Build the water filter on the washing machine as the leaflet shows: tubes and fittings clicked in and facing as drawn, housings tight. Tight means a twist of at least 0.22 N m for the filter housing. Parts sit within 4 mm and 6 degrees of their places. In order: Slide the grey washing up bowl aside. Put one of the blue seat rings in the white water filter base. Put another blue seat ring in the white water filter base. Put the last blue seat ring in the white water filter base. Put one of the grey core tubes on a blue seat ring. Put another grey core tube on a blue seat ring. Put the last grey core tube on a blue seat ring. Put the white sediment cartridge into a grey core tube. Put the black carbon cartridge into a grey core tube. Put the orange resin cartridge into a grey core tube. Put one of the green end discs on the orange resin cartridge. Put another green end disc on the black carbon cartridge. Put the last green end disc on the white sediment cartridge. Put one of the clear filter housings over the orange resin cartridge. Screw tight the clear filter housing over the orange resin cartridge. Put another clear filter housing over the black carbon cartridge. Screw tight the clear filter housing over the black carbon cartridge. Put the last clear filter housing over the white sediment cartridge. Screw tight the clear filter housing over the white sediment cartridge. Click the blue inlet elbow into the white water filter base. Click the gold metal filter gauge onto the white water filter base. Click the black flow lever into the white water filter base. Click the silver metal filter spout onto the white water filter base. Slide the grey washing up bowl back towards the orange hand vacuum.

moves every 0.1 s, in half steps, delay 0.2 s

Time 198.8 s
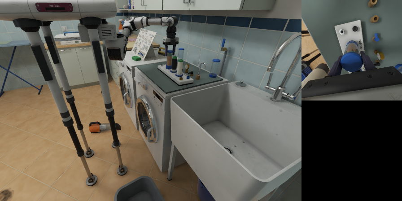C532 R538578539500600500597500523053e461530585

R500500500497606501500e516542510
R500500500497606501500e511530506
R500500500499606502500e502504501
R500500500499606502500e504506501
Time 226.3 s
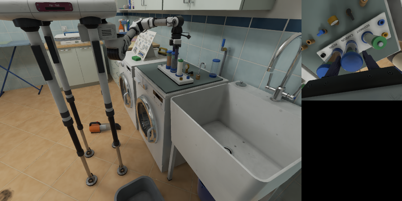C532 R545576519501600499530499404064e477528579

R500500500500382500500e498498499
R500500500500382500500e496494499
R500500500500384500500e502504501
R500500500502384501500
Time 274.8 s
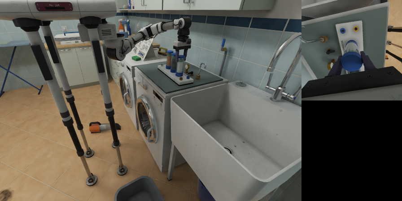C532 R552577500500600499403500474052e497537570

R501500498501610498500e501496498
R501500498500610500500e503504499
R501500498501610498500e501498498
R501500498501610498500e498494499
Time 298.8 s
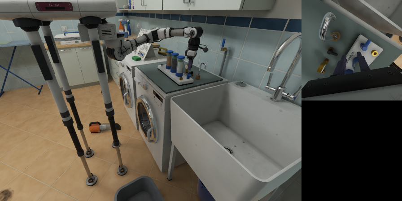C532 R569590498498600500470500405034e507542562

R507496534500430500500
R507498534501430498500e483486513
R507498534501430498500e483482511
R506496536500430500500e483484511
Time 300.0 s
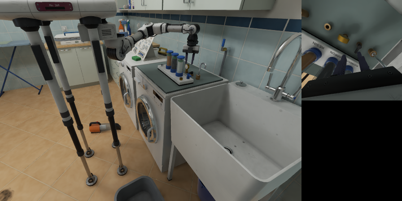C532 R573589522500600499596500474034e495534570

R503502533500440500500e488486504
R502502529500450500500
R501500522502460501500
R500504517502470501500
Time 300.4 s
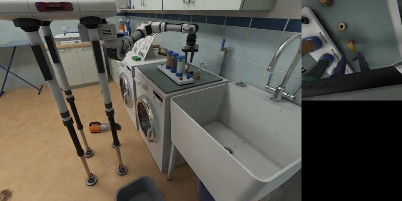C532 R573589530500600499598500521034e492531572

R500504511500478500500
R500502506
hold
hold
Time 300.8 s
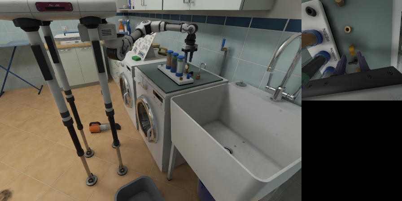C532 R573589533500600500591500541034e492531572

hold
hold
R503520499501498498500
R504538500
R504546500e502518505
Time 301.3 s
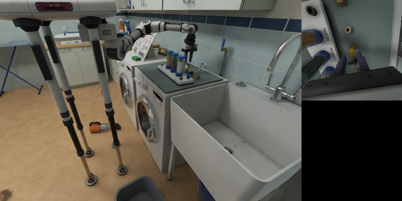C532 R574591533500600500591500541034e492532572

R502544501e503514503
R500536500
R500526500
R500512500
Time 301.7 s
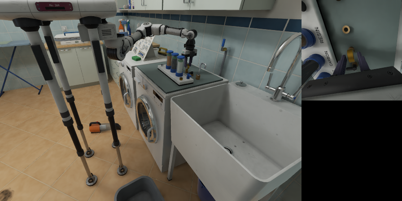C532 R574600533500600500591500541034e493536573

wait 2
R500500500
hold
R500500500498500499466
hold
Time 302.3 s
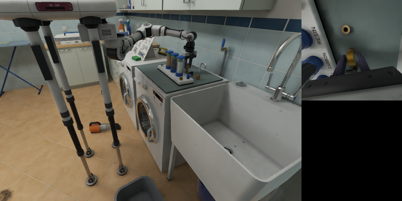C532 R574602533500600500591499541034e493536573

R500500500500500500500
hold
hold
hold
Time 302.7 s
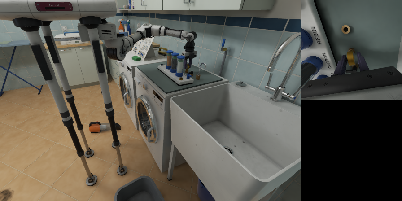C532 R574602533501600500591500541017e493537573

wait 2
R500492500
R500480500
R499470497499504502500
R496466492499512502500
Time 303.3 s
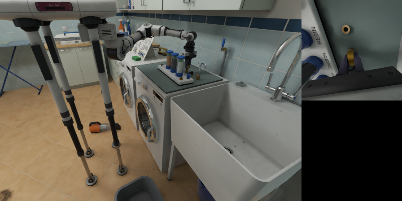C532 R574600533501600500591500541015e492536573

R494468483500524500500
R491472471500540500500e503486492
R490476462500552500500e508490490
R491478456500560500500e510496491
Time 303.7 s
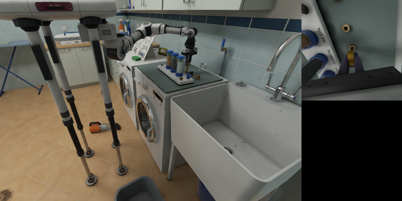C532 R573594530500600499596500529015e493533572

R490480452500564500500e515500488
R491480450499566502500e517502487
R491482448499568502500e520506486
R494486447500568500500e521506484
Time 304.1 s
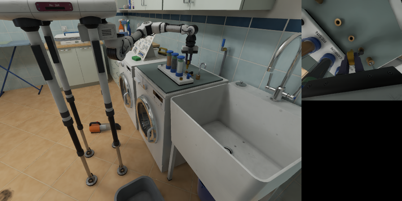C532 R571589520500600500598500483015e495533570

R495488449500566500500e521504482
R495486449500566500500e521504482
R493486450500566500500e521506482
R492490452499566502500e521508482
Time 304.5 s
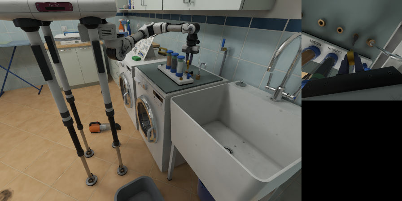C532 R570586509500600500577500437015e500534566

R492490452499566502500e521508482
R489492455500566500500e519506483
R488492457498566499500e516506485
R487492461500566500500e516508485
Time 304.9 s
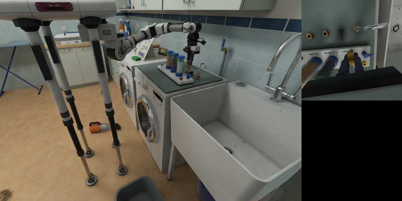C532 R568583498499600500537500407015e505536562

R484494462500566500500e516508485
R481496463500566500500e516510487
R480498467499566502500e512510490
R479500469499566502500e512512490
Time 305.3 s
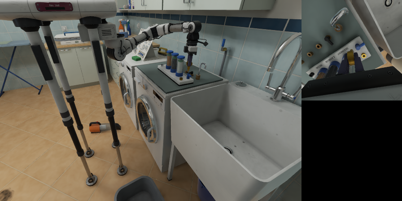C532 R564582490500600500487500401015e508537559

R479502471500568500500e512514491
R478506473500568500500e511516493
R479510475500562500500e508514495
R480512478500556500500
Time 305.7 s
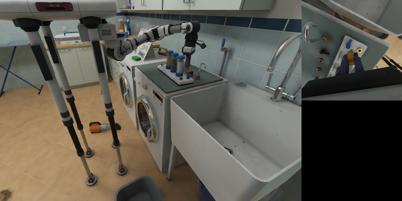C532 R560582483500600501440500420015e511540557

R481512482500550500500
R484512486499542502500
R487512489499532502500
R492514493500522500500
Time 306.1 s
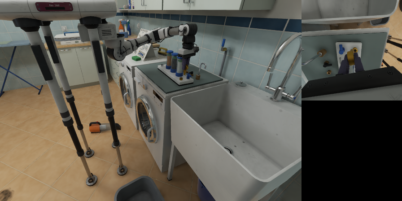C532 R555585479500600501413500451015e513544556

R495510496500514500500
hold
hold
R500500500
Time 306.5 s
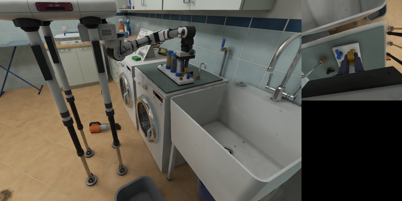C532 R554587477499600501406500465015e513546556

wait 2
R499500502
R497502508
R495504509e492498510
R495504509498500499500e489494513
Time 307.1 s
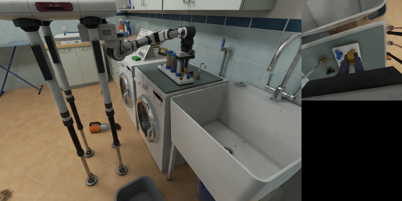C532 R554587478499600501407500464015e513546556

R495502509e491500512
R497502509
R497506509
R495508507
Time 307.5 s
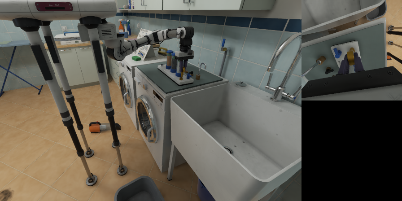C532 R552588480500600500407500464015e511546559

R497510503
R500510500
R500510500
R500512500
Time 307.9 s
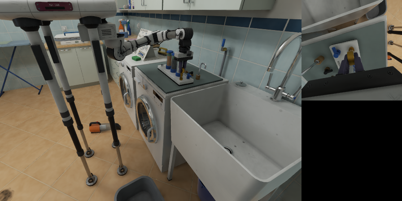C532 R552590481500600500407500464015e510548560

R500512500
R500510500
R500510500
R500510500
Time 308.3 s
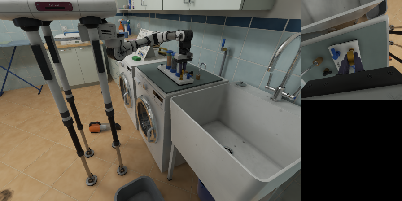C532 R552593481500600500407500464015e511549560

R500510500
R500516500
R500520500500500500500
R502502501
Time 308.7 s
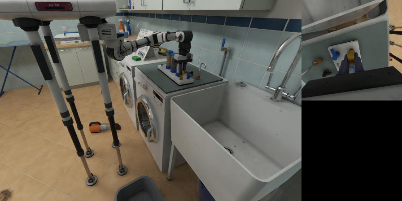C532 R552593481500600500407500464015e511550560

hold
R500500500
hold
hold
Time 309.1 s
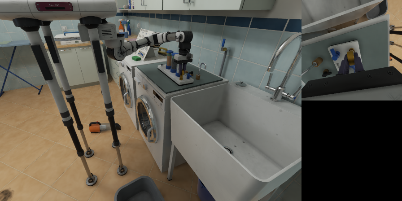C532 R552594481500600500407500464015e511550560

hold
hold
R500496500
R500494500
hold
hold
R500498500
hold
hold
hold
R500500500
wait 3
R500500500500500500540
R500500500500500500540
R500500500500500500540
R500500500500500500540
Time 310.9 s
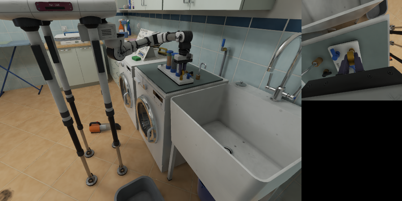C532 R552594481500600500407500464015e511550560

R500500500500500500533
hold
hold
hold
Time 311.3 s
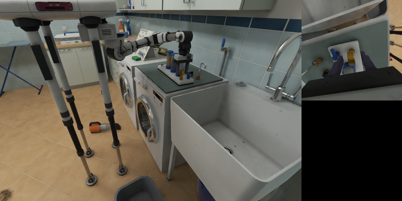C532 R552594481500600500407500464058e511550560

R500496500
R500476500
R500458500e495460496
R502452501e488440498
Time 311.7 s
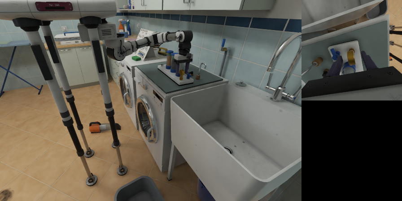C532 R552592481500600500407500464058e511549560

R506456507500498500500e491454497
R521470518502494501500e494476498
R540482532502490501500e498492499
R559496549506486502500e501498498
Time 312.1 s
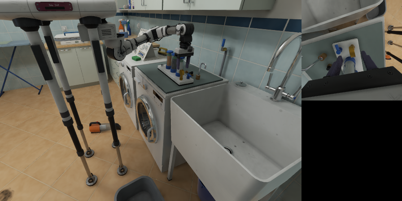C532 R554583483500600500407500462058e509540559

R571508562508484503500e504500495
R573520569509486505500e507504494
R569530574509492505500e508510495
R553540575508500503500e500518506
